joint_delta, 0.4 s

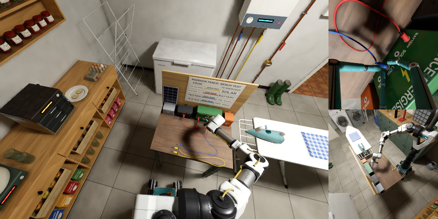R joints 53 52 -79 84 47 -52 53, 694 -404 851, 44 -7 -90, 89 -13 44, 24, tips 0 -13 167, 18 9 199, -19 9 199. Torso joints 487. Base. Camera 48 -6 2000, 56 4 -83, 6 -100 -1

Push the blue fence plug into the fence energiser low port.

R493509502514497501512499t500500500i500500500m501500501 B500500500
